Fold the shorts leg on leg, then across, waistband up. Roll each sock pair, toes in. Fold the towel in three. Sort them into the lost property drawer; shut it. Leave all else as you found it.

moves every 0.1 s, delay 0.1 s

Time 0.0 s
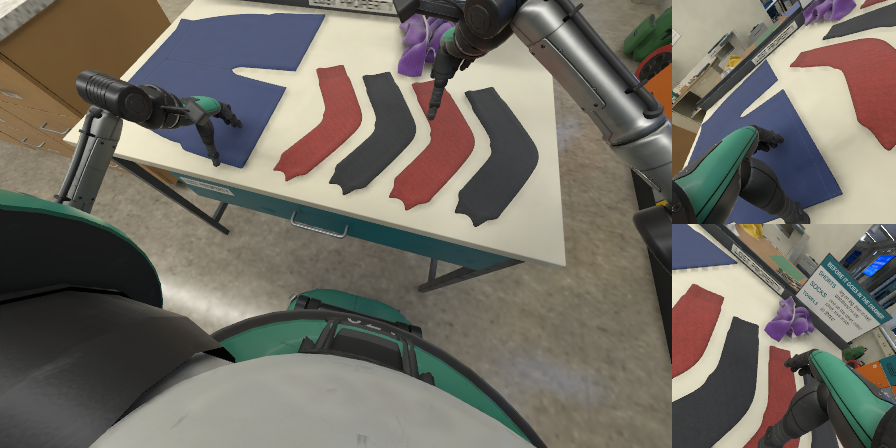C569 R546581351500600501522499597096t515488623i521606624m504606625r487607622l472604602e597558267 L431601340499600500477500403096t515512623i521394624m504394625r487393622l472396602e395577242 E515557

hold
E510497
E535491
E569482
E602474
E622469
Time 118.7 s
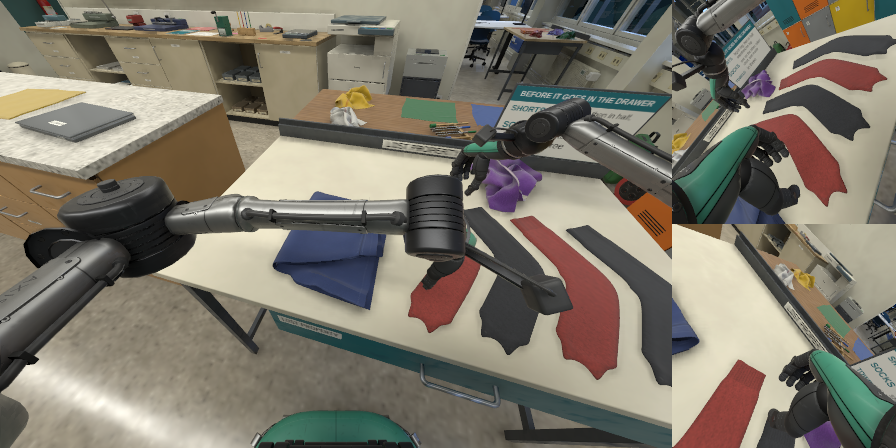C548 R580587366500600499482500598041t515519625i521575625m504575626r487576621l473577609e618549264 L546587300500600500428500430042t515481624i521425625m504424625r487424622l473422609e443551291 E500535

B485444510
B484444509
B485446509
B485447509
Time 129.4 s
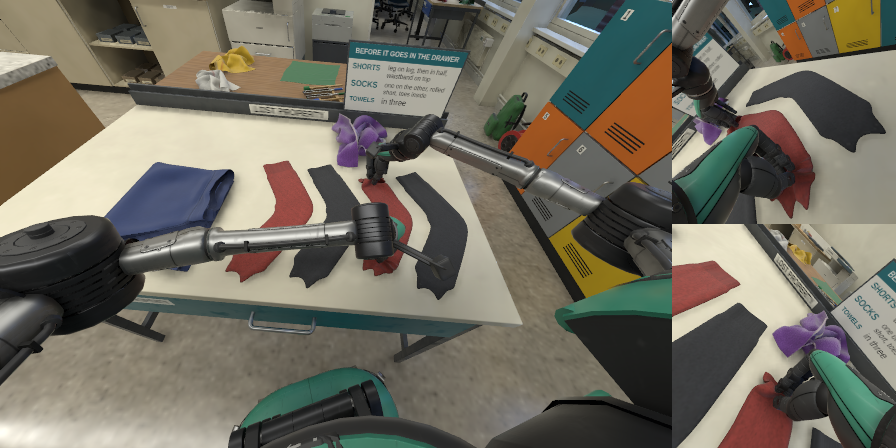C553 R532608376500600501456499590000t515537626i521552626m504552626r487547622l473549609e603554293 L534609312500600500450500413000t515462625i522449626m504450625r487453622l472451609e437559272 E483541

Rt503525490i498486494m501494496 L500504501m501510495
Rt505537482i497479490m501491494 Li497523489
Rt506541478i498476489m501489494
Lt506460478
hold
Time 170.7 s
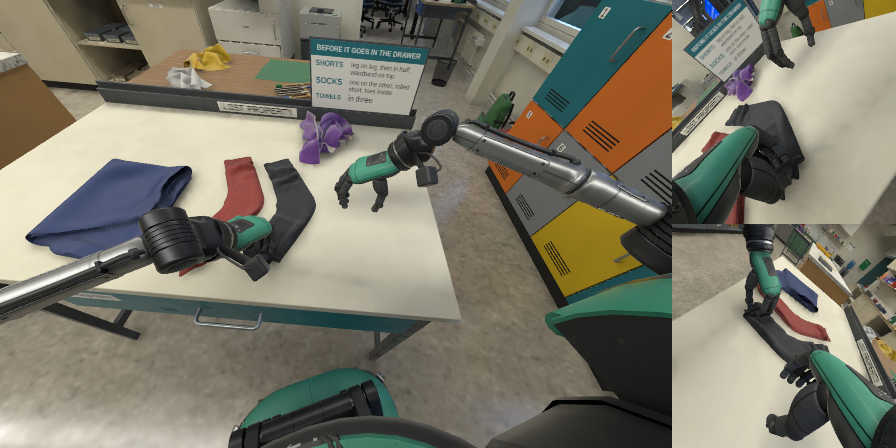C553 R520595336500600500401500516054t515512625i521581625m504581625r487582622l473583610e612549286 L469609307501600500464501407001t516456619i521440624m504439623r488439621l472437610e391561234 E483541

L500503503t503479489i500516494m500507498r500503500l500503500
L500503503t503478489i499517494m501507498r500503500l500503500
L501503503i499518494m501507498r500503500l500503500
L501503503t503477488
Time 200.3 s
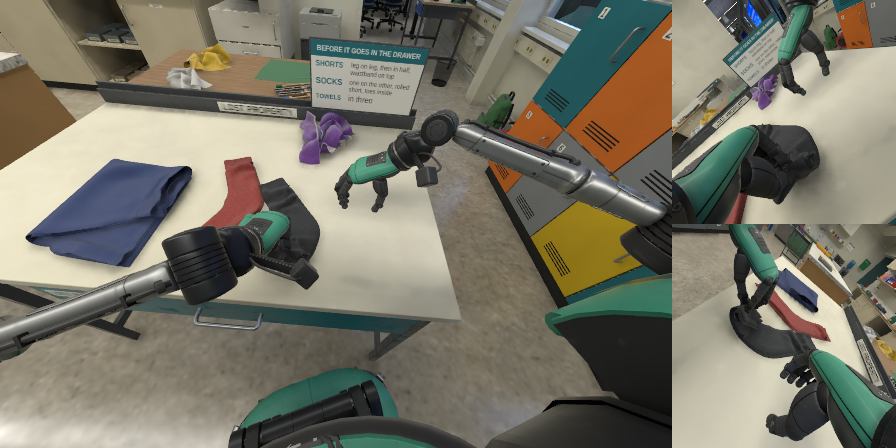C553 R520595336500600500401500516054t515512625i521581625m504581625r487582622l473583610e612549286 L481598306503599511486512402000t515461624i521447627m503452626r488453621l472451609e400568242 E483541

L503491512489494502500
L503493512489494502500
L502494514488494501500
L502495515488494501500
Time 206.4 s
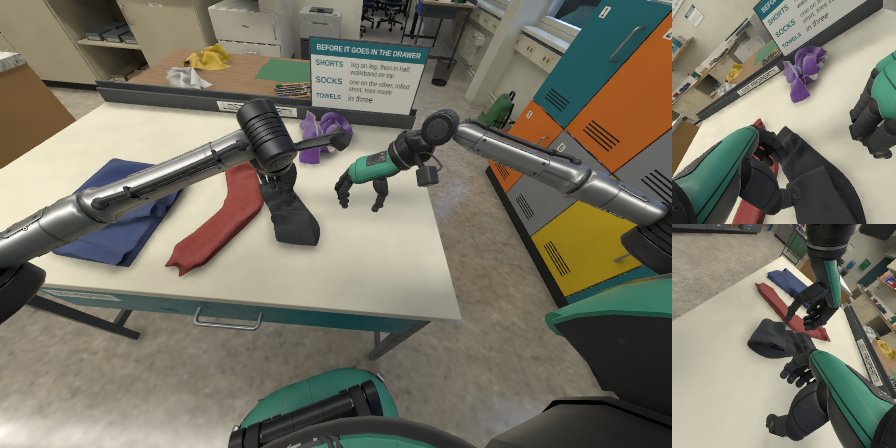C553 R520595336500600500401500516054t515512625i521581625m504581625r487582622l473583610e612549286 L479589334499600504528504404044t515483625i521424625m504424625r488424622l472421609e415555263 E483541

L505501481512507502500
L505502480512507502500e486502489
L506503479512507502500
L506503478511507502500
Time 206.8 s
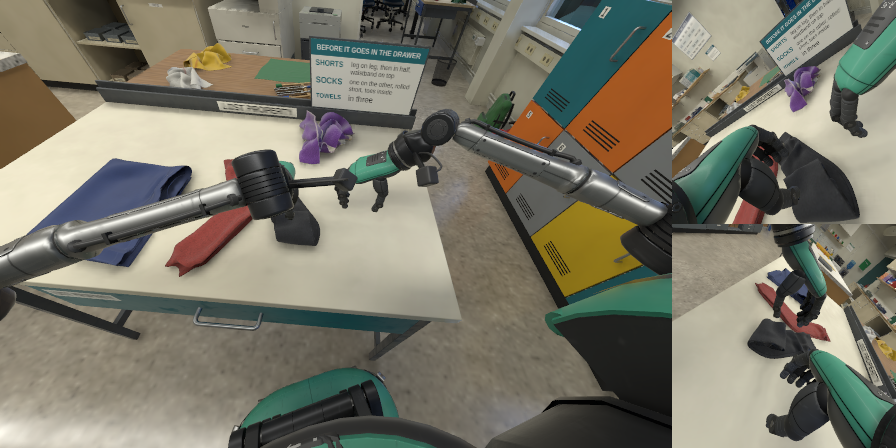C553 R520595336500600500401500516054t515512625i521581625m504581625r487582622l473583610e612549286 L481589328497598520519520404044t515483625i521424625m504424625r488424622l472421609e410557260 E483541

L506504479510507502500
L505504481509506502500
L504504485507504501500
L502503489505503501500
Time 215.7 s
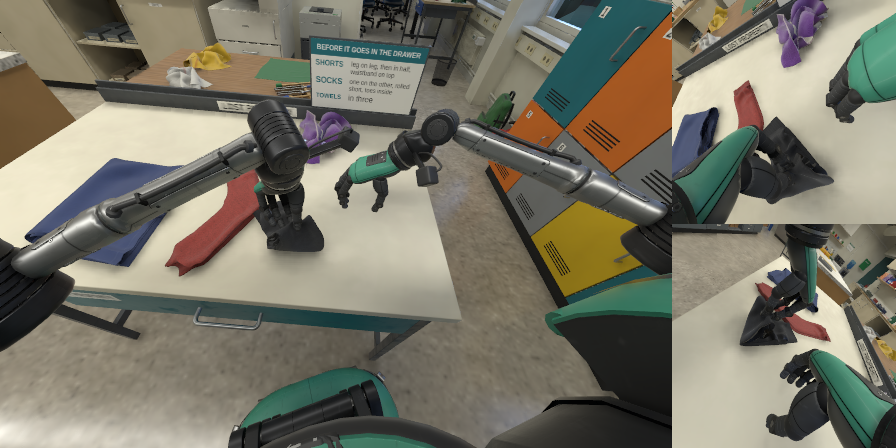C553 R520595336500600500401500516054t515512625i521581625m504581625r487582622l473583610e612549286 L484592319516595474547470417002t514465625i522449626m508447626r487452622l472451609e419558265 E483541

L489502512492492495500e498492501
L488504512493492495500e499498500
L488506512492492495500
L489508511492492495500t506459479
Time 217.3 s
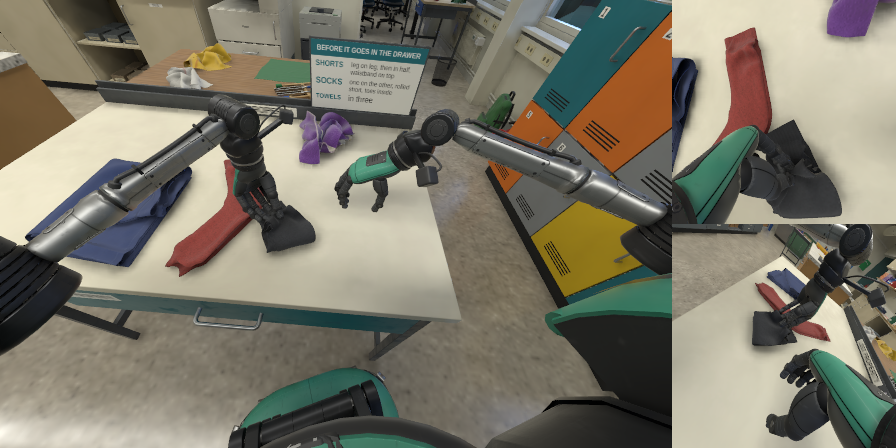C553 R520595336500600500401500516054t515512625i521581625m504581625r487582622l473583610e612549286 L472602332547579460559438448001t513465625i521450626m508447626r487452622l472451609e421560265 E483541

hold
Lt506462482i497519491m497512495r500499500l500499500
Lt504479491i499506496m496503497r499492501l499494501
Lt502500498i499491500m496493499r500483502l500484501
Lt502507499i499486500m498488499r500488500
Lt502510500i499487499m499489499r501492499
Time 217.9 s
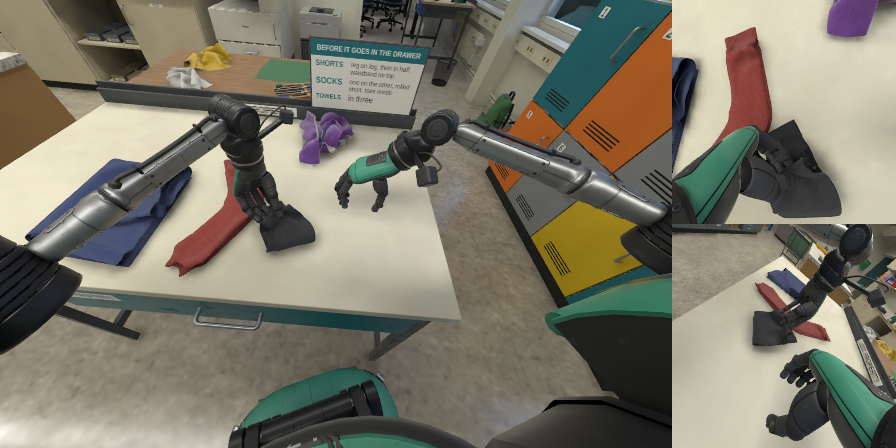C553 R520595336500600500401500516054t515512625i521581625m504581625r487582622l473583610e612549286 L472602332547579460559438448010t514466624i521441626m505440625r487438623l472437610e421560265 E483541

Lm499493500r500496499l501495499
Lt500502500i500497500m499499500
Li500501501
Lt500497500i500499500m500499500r500501500l500501500
Lt501491499i500502499m501500500r500503500l500503500
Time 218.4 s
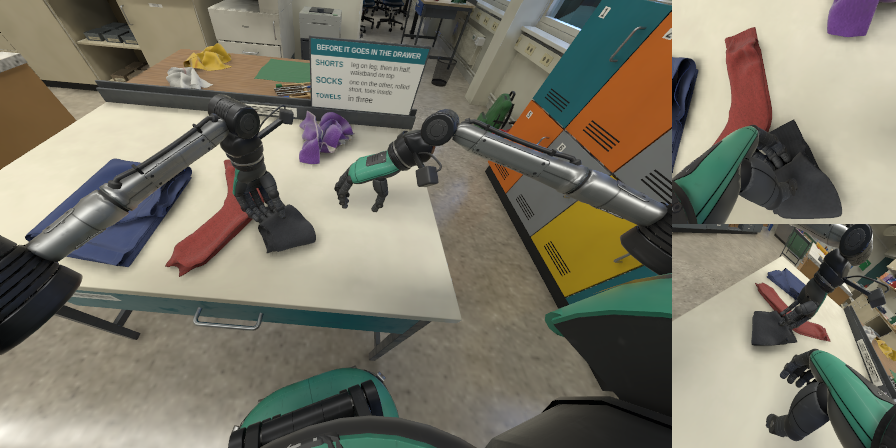C553 R520595336500600500401500516054t515512625i521581625m504581625r487582622l473583610e612549286 L472602332547579460559438448023t515472624i521434626m504434625r487434622l473433609e421560265 E483541

Lt501487497i500504498m501502499
Lt501488497i500505499
Lt500494499r500501500l500501500
Lt500501500i500500501m500501500r500501500
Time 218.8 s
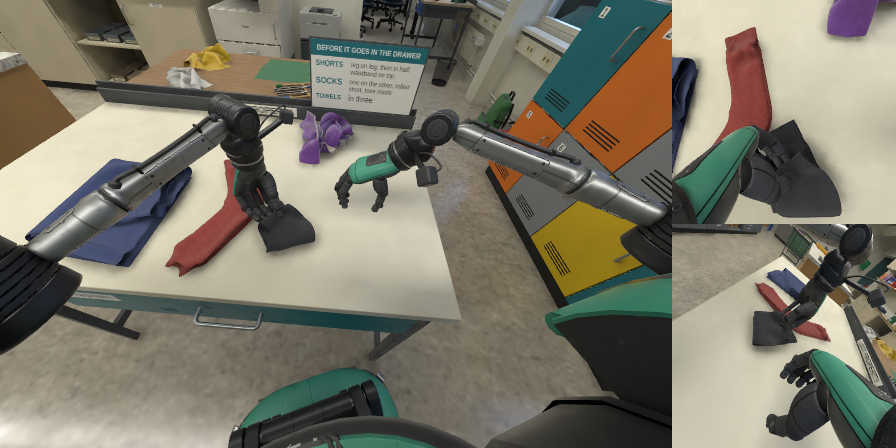C553 R520595336500600500401500516054t515512625i521581625m504581625r487582622l473583610e612549286 L472602332547579460559438448008t516459622i521438624m505435624r487437622l473436609e421560265 E483541

Lt500503501r500502500l500502500
Lt500504501m500500501
Lt499504501i500499500
Lt499503501r500501500
Lt500503501
Lt500502501i500499500
L498499502501500501500t500503500i500498500m500499500r500499500l500499500
L495499504502500502500t500507501i500495501m499496501r500493500l500493500
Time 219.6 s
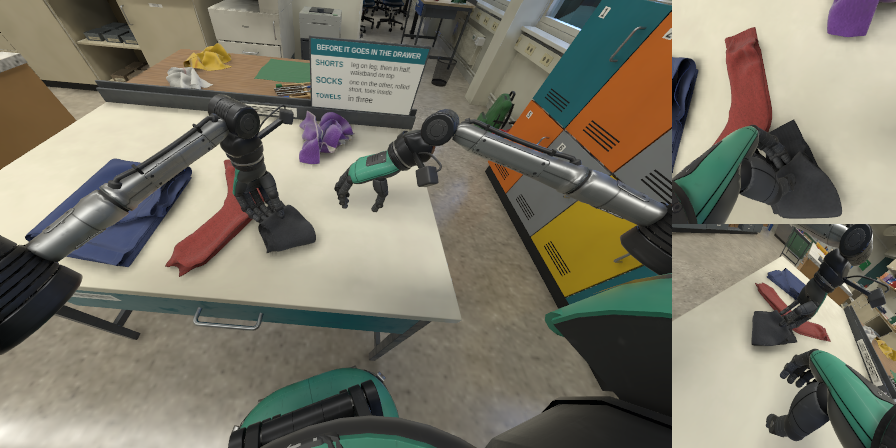C553 R520595336500600500401500516054t515512625i521581625m504581625r487582622l473583610e612549286 L472602332546579460560439448016t515466624i521435625m504435625r487439622l473437609e421560265 E483541

L492498507503500503500t500511501i500493501m499493501r500491500l500490500
L490497509504500505500t500510500i500494500m500493500r500490499l500490500
L491491509506501508500
L494485507509501510500t500503500
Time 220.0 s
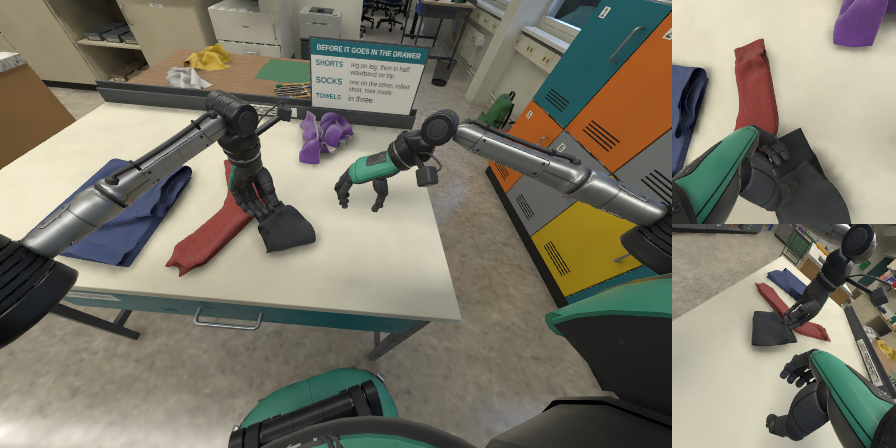C553 R520595336500600500401500516054t515512625i521581625m504581625r487582622l473583610e612549286 L468601335540584464563446444034t515477624i521428625m504428625r487428621l472426609e421558266 E483541

L495481505510501511500r500499500
L495481502510503510500
L494484500509507507500
L492489498507511505500
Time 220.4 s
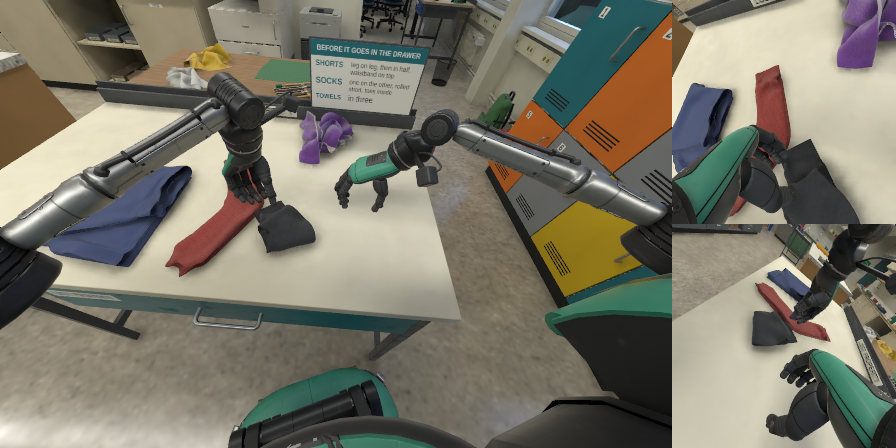C553 R520595336500600500401500516054t515512625i521581625m504581625r487582622l473583610e612549286 L465594337526593475567464435036t515479624i521428625m504427625r487428621l472426609e418554266 E483541

L490491497506514504500e482493492
L489491495506515503500
L488492494506515503500
L487493493506515503500
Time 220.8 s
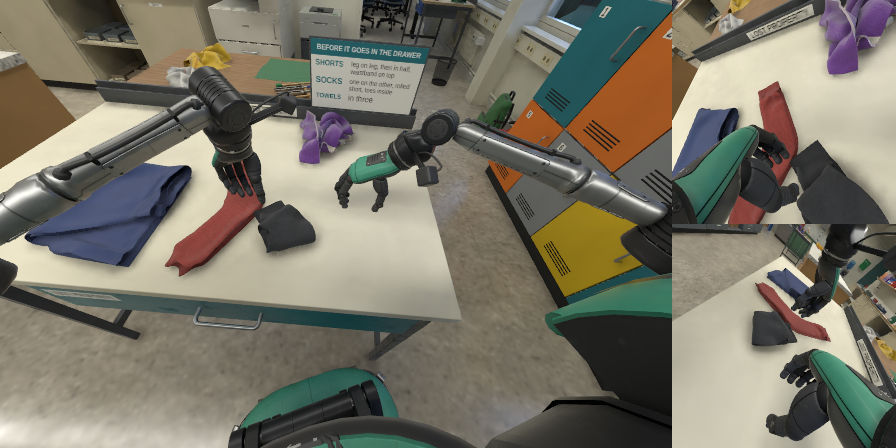C553 R520595336500600500401500516054t515512625i521581625m504581625r487582622l473583610e612549286 L461590335516596479553474420036t515479624i521428625m504427625r487427621l472426609e410552262 E483541

L487494492506515503500
L486494491505515502500
L486495491505514503500
L486496490506514503500
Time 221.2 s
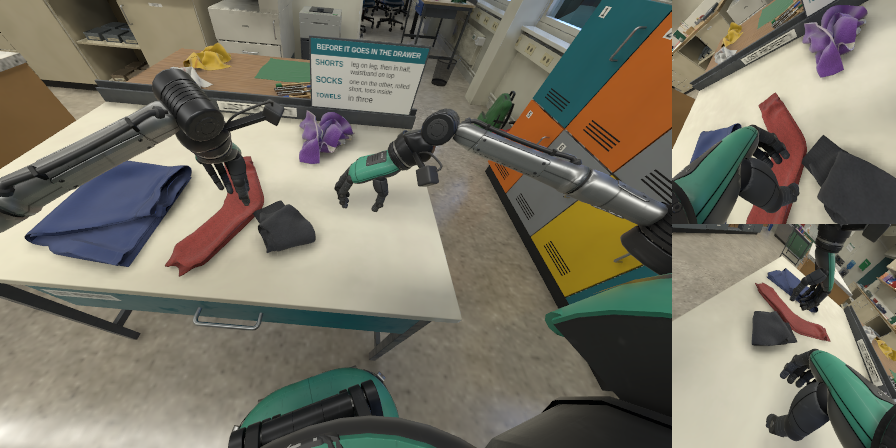C553 R520595336500600500401500516054t515512625i521581625m504581625r487582622l473583610e612549286 L455588332508598485536483408036t515479624i521428625m504427625r487427621l472426609e402552255 E483541

L487498489506515503500
L487498489506515502500
L487499489504515501500
L487500489503515500500
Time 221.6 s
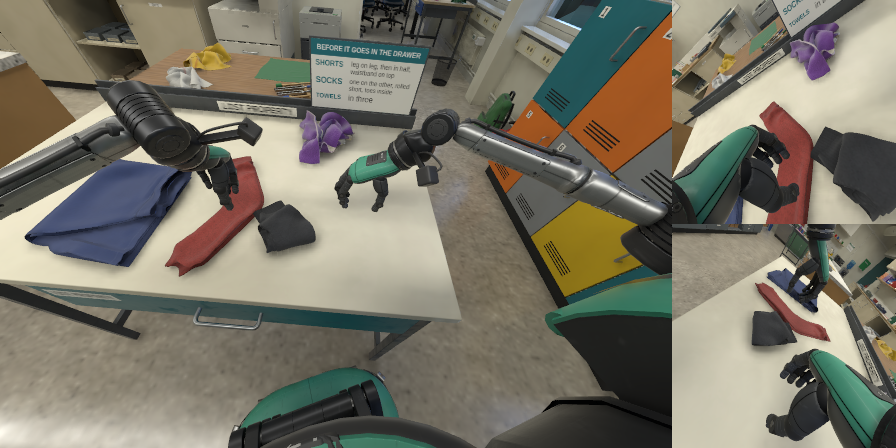C553 R520595336500600500401500516054t515512625i521581625m504581625r487582622l473583610e612549286 L449587328502600491516491402036t515479624i521428625m504427625r487427621l472426609e395552246 E483541

L487501488502515500500
L487502486502516499500
L487503483502516499500e484495473
L487504482502516499500
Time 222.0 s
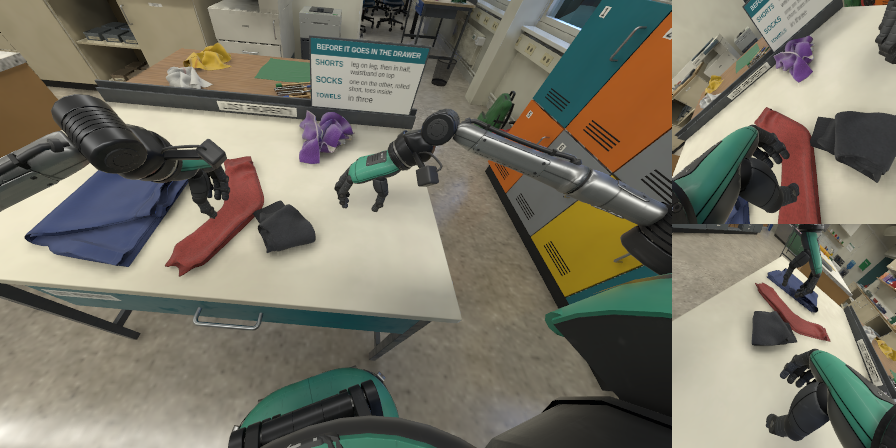C553 R520595336500600500401500516054t515512625i521581625m504581625r487582622l473583610e612549286 L445588323501600494496494400036t515479624i521428625m504427625r487427621l472426609e390551238 E483541

L487505481502516500500
L487506480502516499500
L487506480502515499500
L486508479501515499500
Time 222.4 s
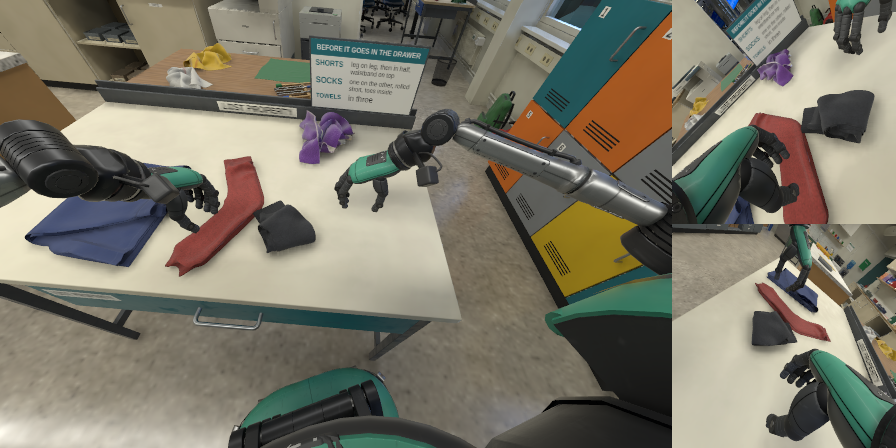C553 R520595336500600500401500516054t515512625i521581625m504581625r487582622l473583610e612549286 L439591314500600498471498404036t515479624i521428625m504427625r487427621l472426609e383549223 E483541

L488508479501515499500
L489508480501513499500
L492506484501510500500
L494505489501507500500
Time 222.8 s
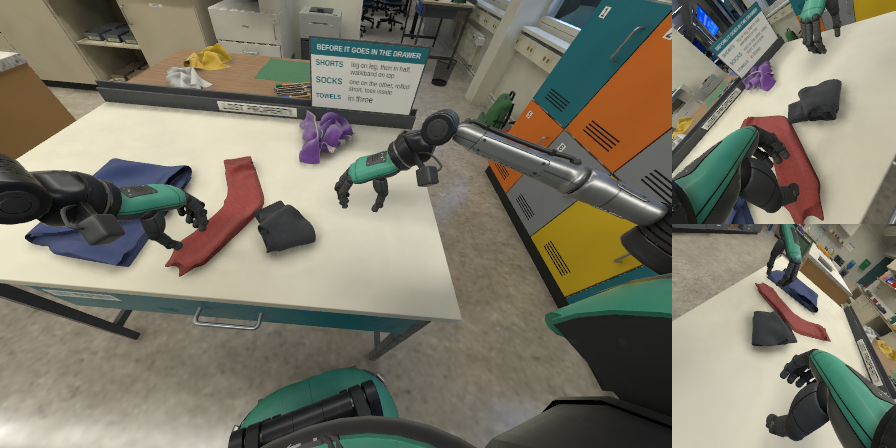C553 R520595336500600500401500516054t515512625i521581625m504581625r487582622l473583610e612549286 L435594306500600499453499412036t515479624i521428625m504427625r487427621l472426609e381547212 E483541

L496502494501504500500
L498501497500502500500
hold
hold
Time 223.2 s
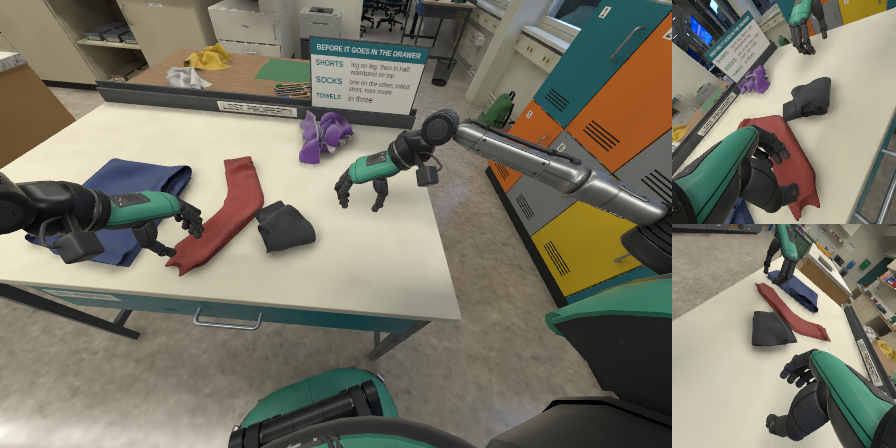C553 R520595336500600500401500516054t515512625i521581625m504581625r487582622l473583610e612549286 L434595304500600500450500414036t515479624i521428625m504427625r487427621l472426609e381546210 E483541

R499499498501501501500t500501500i500499500m500499500r500499500l500501500
R497498495501503502500t500503500i500498500r500498500l500499500
R495497491501506503500t501510499i500495500m500497500
R494496489502509504500t500503500i500498500m500499500
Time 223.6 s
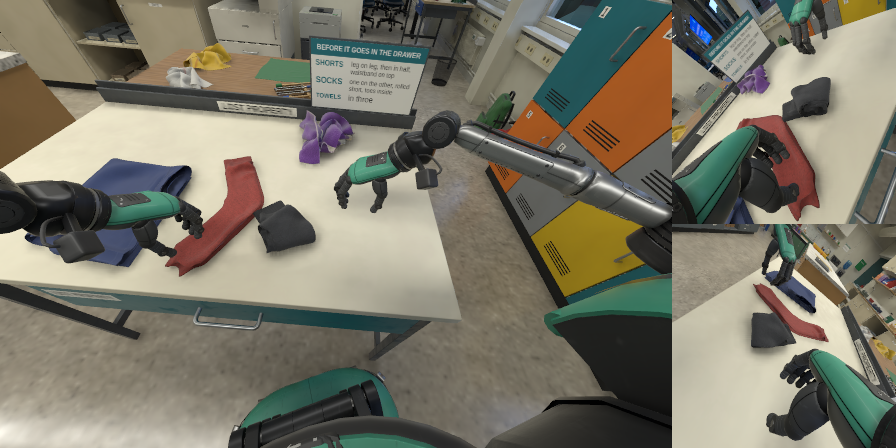C553 R518594334498600501402498520048t515516624i521579625m504580625r487580622l473582610e613548284 L434595304500600500450500414036t515479624i521428625m504427625r487427621l472426609e381546210 E483541

R493496487503511505500t500498500i500501500
R491496486503512506500
R489497485503512507500
R488497485503512507500
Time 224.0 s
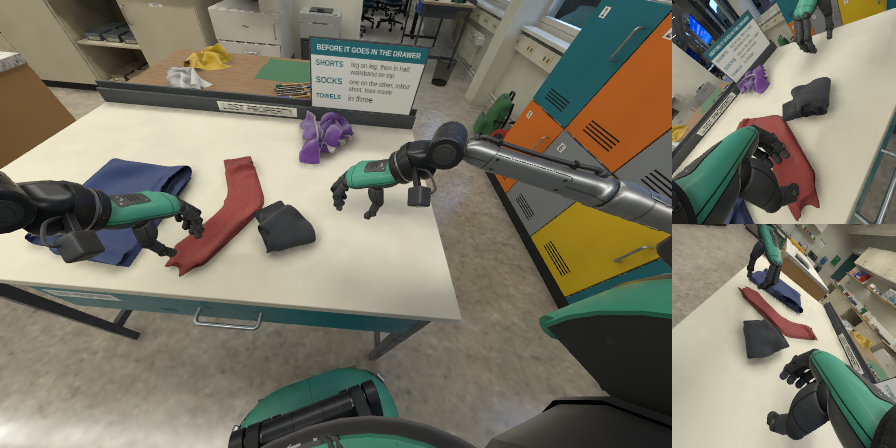C553 R515593329490599506407488535050t515515624i521579625m504579625r487580622l473582610e617545280 L434595304500600500450500414036t515479624i521428625m504427625r487427621l472426609e381546210 E483541

R488498486503512506500
R488499487503512506500
R487499488503512506500
R486500488503512506500
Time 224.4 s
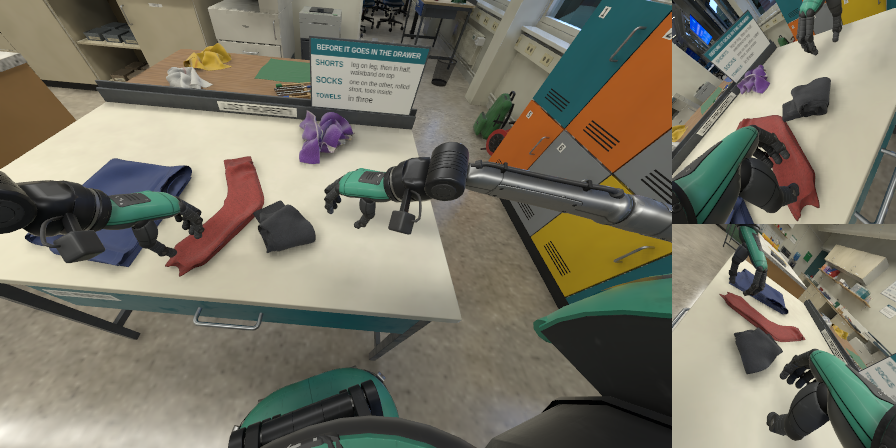C553 R509592323483598513416479550050t515515624i521580625m504579625r487580622l473582610e619545278 L434595304500600500450500414036t515479624i521428625m504427625r487427621l472426609e381546210 E483541

R486500489503512507500
R486500489504513507500
R486500491505512506500
R489500495504508504500
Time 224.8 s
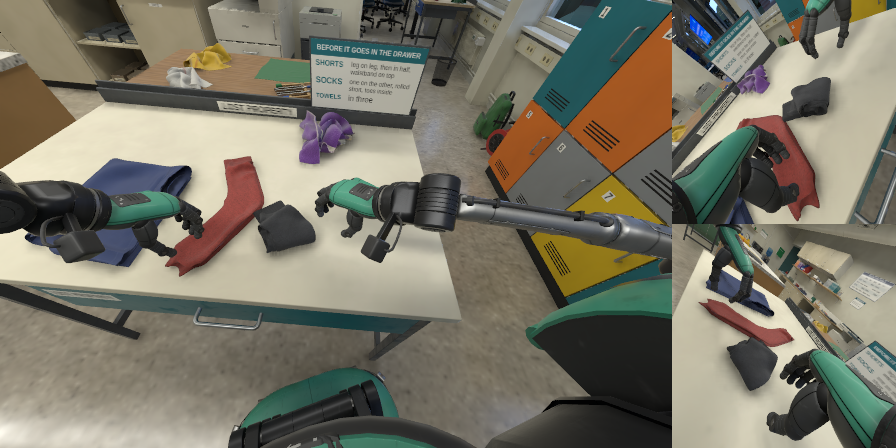C553 R504592319476595521429468562050t515515624i521580625m504579625r487580622l473582610e617551278 L434595304500600500450500414036t515479624i521428625m504427625r487427621l472426609e381546210 E483541

R494500499
R498500500500501500500
hold
hold
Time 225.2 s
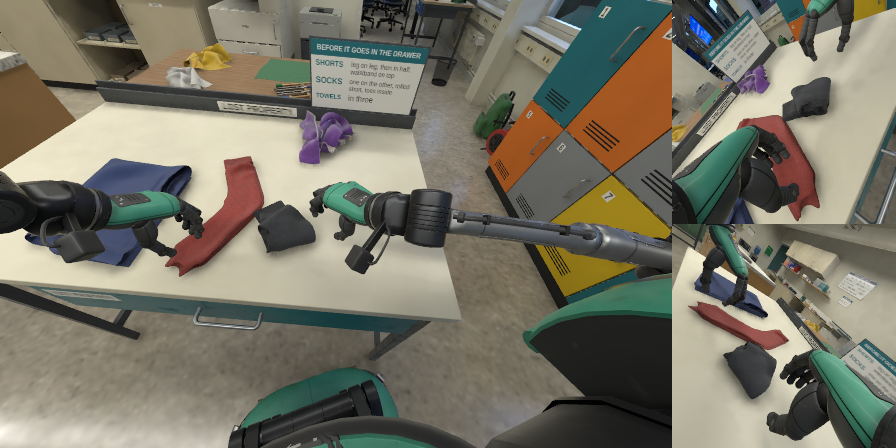C553 R502592319476594523431467564050t515515624i521580625m504579625r487580622l473582610e616553279 L434595304500600500450500414036t515479624i521428625m504427625r487427621l472426609e381546210 E483541

R497500499501501500500
R495501499501502501500
R496501499
hold
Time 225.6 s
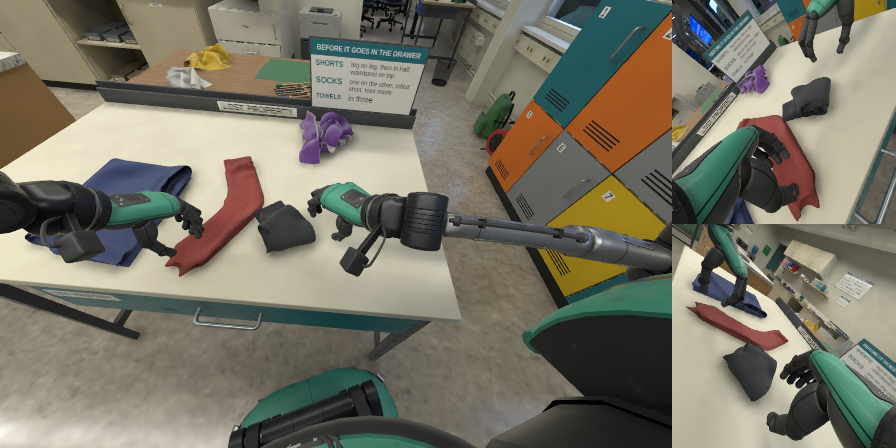C553 R501592318475594524433465565050t515515624i521580625m504579625r487580622l473582610e615555280 L434595304500600500450500414036t515479624i521428625m504427625r487427621l472426609e381546210 E483541

R500500500
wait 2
R496503500502502501500t500505500i500495500m500495500r500495500l500497499
R492506499504504502500
R490508498505505503500t500505500i500495500m500495500r500495500l500497500
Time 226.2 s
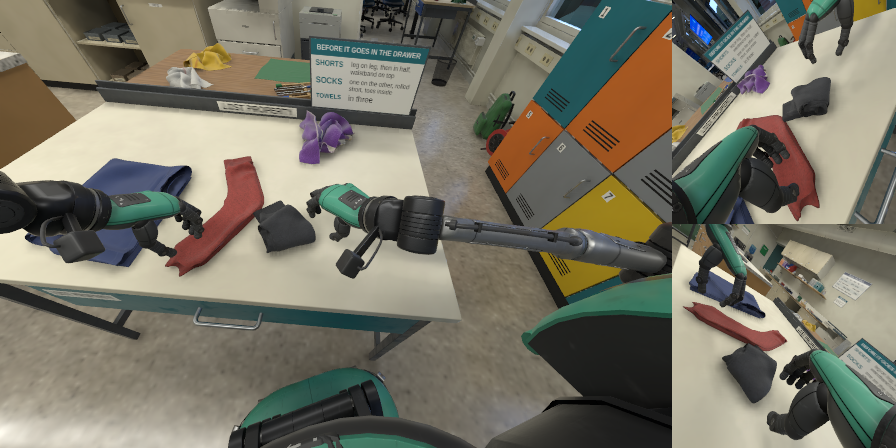C553 R499594318475593527435463566043t515518624i521576625m504576625r487576622l473579609e613559280 L434595304500600500450500414036t515479624i521428625m504427625r487427621l472426609e381546210 E483541

R490508499505506503500t500504500i500495500m500495500r500495500l500494500
R490508499505506503500t500504500i500495500m500495500r500495500
R490508499504506503500t500504500i500495500m500495500r500495500l500495500
R490508499504505503500t500504500i501495500m500495500r500495500l500495500
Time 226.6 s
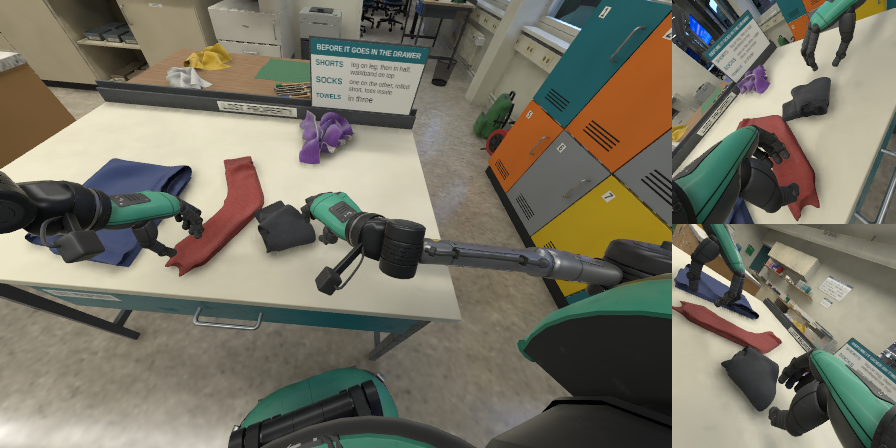C553 R495596318473590534441456568033t515522624i520571625m504570625r488571622l473574609e609565280 L434595304500600500450500414036t515479624i521428625m504427625r487427621l472426609e381546210 E483541

R490508499505505503500t500504500i501495500m500495500r500495500l500495500e487518499
R490508499505506503500t500504500i500495500m500495500r500495500l500495500
R490508499505506503500t500505500i500495500m500495500r500495500l500495500
R490508499504505503500t500505500i500495500m500495500r500495500l500495500
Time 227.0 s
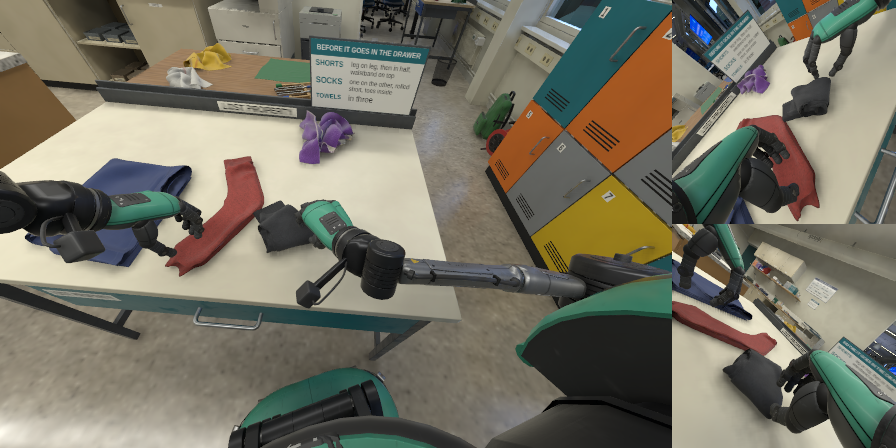C553 R491600318472586543450449570021t515528625i521563626m504563625r488564622l473567609e603575279 L434595304500600500450500414036t515479624i521428625m504427625r487427621l472426609e381546210 E483541

R490508499504505503500t500505500i500495500m500495500r500495500l500495500
R490508499505506503500t500505500i500494500m500495500r500495500l500495500
R490509499505506502500t500505500i500494500m500495500r500495500l500495500
R490508499505506503500t500505500i500494500m500495500r500494500l500495500
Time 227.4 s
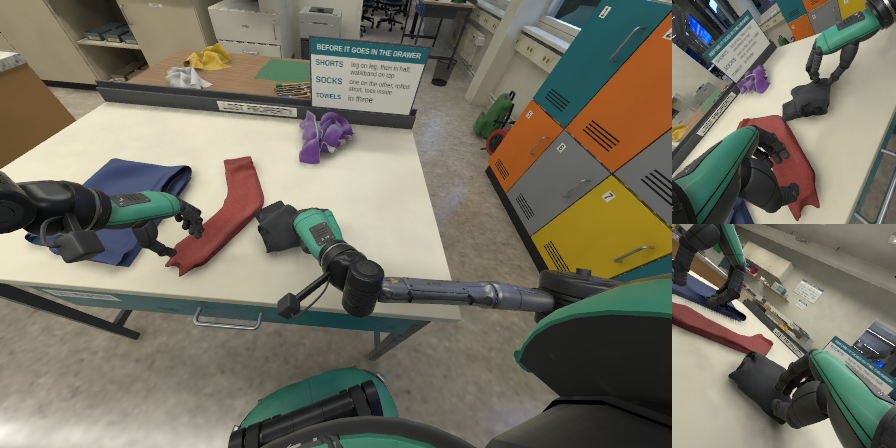C553 R486603318472582550458442570008t515534625i521557626m504557625r487557622l473560609e597583276 L434595304500600500450500414036t515479624i521428625m504427625r487427621l472426609e381546210 E483541

R490508499504505503500t500505500i500494500m500495500r500494500l500495500
R490508499504505503500t500505500i500494499m500495500r500494500l500495500
R491508499504505503500t500505500i500493498m500495500r500494500l500495500
R494505499503504502500t500505500m500494500l500495500
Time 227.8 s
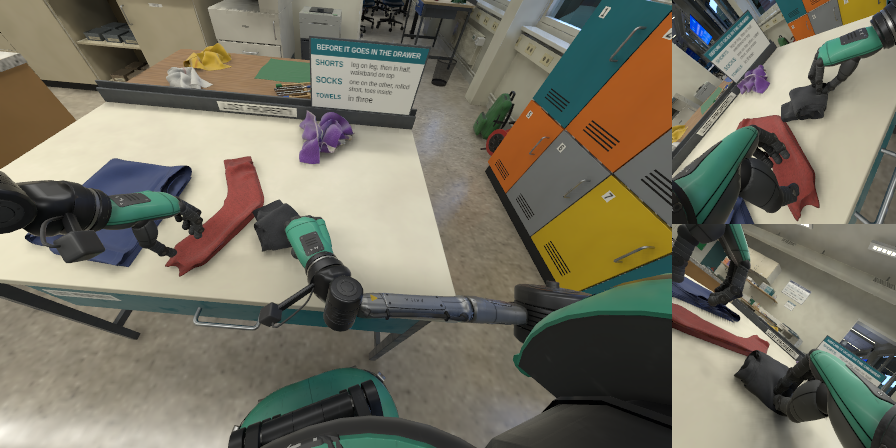C553 R483606318472578556465437570000t515539625i521551626m504552626r487551622l472555609e592588274 L434595304500600500450500414036t515479624i521428625m504427625r487427621l472426609e381546210 E483541

Rt500506500l500495500
hold
Ri499498499
Rt502516493i498490496m500493496r500499500
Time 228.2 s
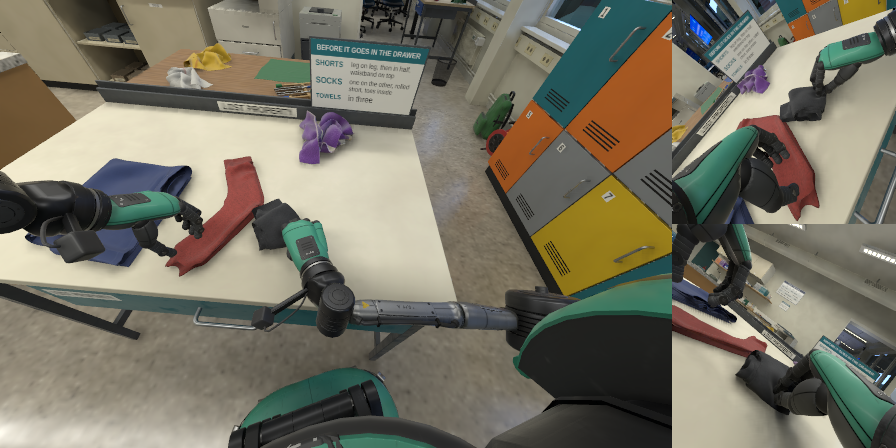C553 R482606318473576559468435569000t515543625i522552626m504549627r487548622l472549609e589590273 L434595305500600500450500414036t515479624i521428625m504427625r487427621l472426609e381546210 E483541

Rt503529485i497482492m501489494
Rt505539479i497475488m501488493
Rt505536481
hold
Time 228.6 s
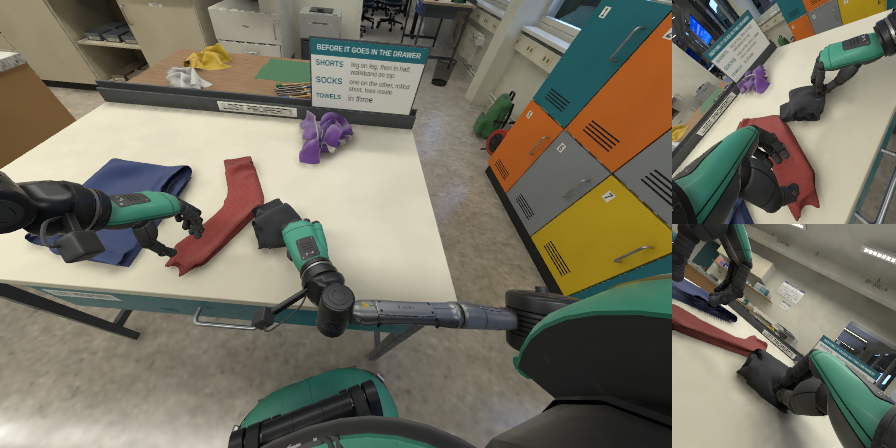C553 R482607318473577558468436569000t515549623i523552626m505546625r487547622l472549609e589590273 L434595304500600500450500414036t515479624i521428625m504427625r487427621l472426609e381546210 E483541

Rt505533481
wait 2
R500498500499499499500
R501496501497498498500
R502493502495497498500
